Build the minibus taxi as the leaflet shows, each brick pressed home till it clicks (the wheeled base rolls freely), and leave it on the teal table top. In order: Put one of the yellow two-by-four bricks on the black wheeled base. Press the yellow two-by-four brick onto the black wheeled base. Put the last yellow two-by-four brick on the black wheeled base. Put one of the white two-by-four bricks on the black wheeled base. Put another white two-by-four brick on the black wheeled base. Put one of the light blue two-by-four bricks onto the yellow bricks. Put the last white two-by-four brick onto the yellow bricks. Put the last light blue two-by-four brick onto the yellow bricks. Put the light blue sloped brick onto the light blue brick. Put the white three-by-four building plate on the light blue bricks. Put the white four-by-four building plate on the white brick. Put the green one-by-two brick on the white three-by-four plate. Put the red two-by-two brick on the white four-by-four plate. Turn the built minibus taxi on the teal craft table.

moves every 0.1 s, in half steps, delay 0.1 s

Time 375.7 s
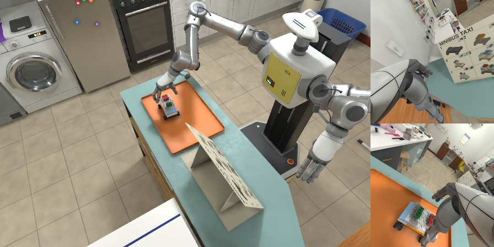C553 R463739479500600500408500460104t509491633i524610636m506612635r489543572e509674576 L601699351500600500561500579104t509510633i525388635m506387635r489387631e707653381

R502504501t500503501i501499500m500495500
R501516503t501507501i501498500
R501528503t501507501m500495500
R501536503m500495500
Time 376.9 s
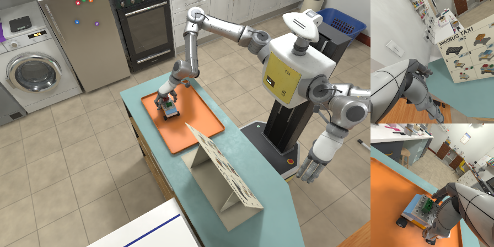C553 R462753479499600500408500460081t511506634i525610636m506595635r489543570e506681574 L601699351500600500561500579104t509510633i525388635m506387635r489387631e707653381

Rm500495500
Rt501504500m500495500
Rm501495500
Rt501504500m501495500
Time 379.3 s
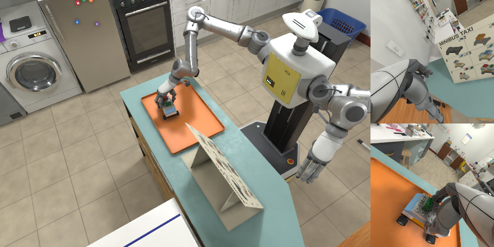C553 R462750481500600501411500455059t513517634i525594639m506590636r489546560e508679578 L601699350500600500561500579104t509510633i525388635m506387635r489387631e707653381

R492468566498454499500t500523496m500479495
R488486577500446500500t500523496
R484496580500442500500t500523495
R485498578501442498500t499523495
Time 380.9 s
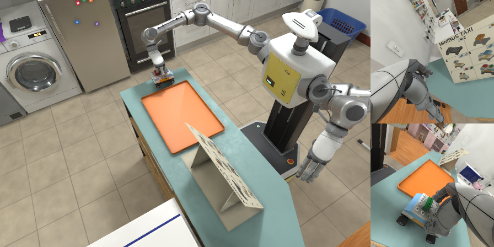C553 R451751542499600499547499412060t513516634i525594639m507590636r489546560e515687594 L601699351500600500561500579104t509510633i525388635m506387635r489387631e707653381

R501524507503494499500t498523495e489508485
R502510501t498523495
R504506500t498523495
R504508500t498523496m500480495
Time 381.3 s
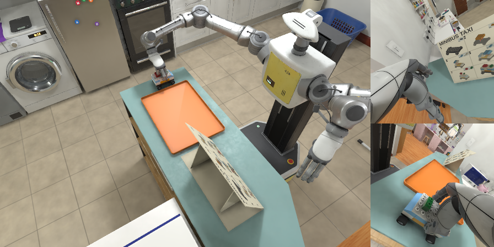C553 R451755543500600500549500413060t513516634i525594639m507590635r489546560e514687593 L601699351500600500561500579104t509510633i525388635m506387635r489387631e707653381

Rt498523495
Rt498523496
Rt498524496
Rt497524496
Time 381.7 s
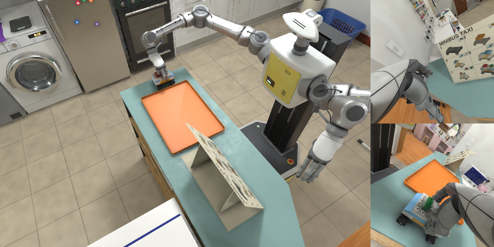C553 R451755543500600500549500413060t513516634i525594639m507590635r489546560e514687593 L601699351500600500561500579104t509510633i525388635m506387635r489387631e707653381

R502506501t497524496m500481496
R502508501t498512498m500490498
R502506501t500500499m500499500
Rt500499500i500501500m500501500
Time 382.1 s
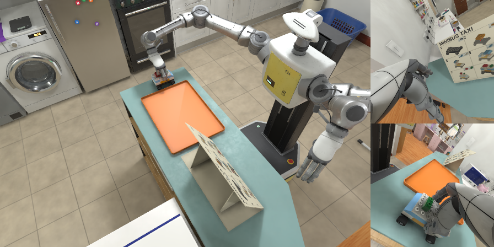C553 R451755543500600500549500413061t513515633i525594639m507590635r489546560e514687593 L601699351500600500561500579104t509510633i525388635m506387635r489387631e707654381

hold
R502504501t500500501i500502500
R504500502t500499500i500502500m500501500
R504488502t499496500i500503500m500505500
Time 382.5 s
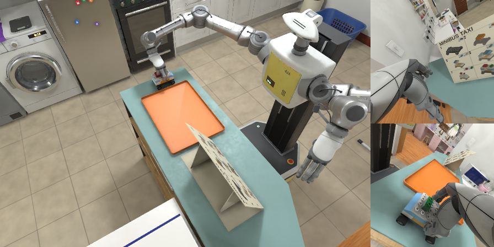C553 R451755543500600500549500413065t512513634i525596639m507592635r489546560e514687593 L601699351500600500561500579104t509510633i525388635m506387635r489387631e707654381

R502468501t498488500i500508499m500513500r500499504
R502438501t497484500i500511498m500513500r500499507
R504408500i500510498m500509500r500499507
R504396502i500508498r500499506e503466493
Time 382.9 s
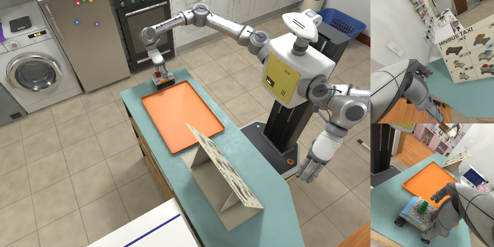C553 R451743543500600500549500413093t510498634i525607636m507605635r489545566e515684593 L601699351500600500561500579104t509510633i525388635m506387635r489387631e707653381

R502400501r500498505e501466487
R503430499i500503499e497476486
R503468499
hold
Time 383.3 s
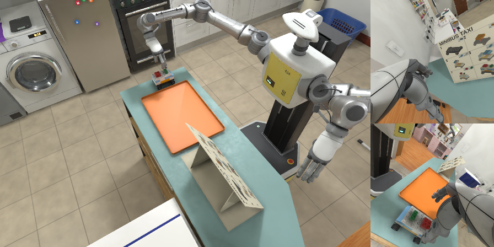C553 R451728543500600500549500413097t510496634i525612635m507606635r489543571e516678592 L601699351500600500561500579104t509510633i525388635m506387635r489387631e707654381

hold
hold
hold
R503498499
R503498497
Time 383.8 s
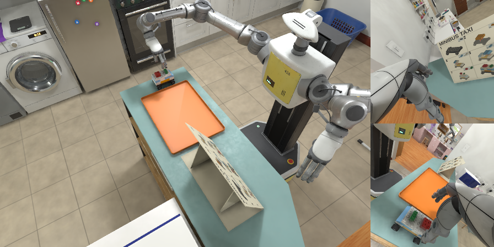C553 R451728543500600500549500413097t510496634i525612635m507606635r489543571e516678592 L601699351500600500561500579104t509510633i525388635m506387635r489387631e707654381

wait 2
Ri500499500
hold
Ri500498500
Ri500498500
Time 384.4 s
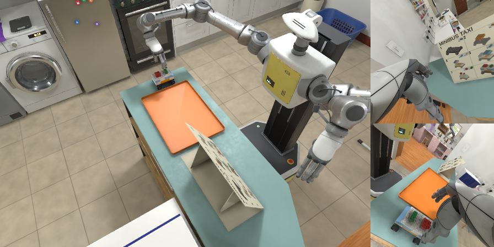C553 R451728543500600500549500413096t510496634i525611635m507606635r489543571e516678592 L601699351500600500561500579104t509510633i525388635m506387635r489387631e707654381

Ri500497500
hold
Ri500498500
hold
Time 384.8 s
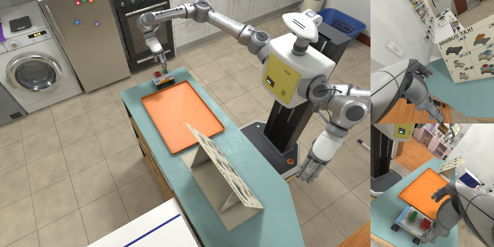C553 R451728543500600500549500413095t510496634i525607635m507606635r489543571e516678592 L601699351500600500561500579104t509510633i525388635m506387635r489387631e707654381

hold
hold
hold
hold
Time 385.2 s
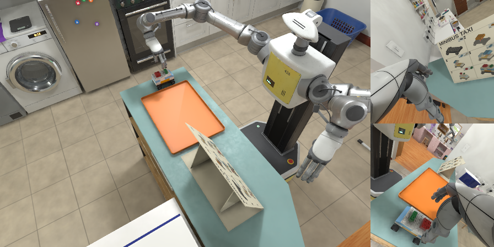C553 R451728543500600500549500413094t510496634i525606635m507606635r489543571e516678592 L601699351500600500561500579104t509510633i525388635m506387635r489387631e707654381

done
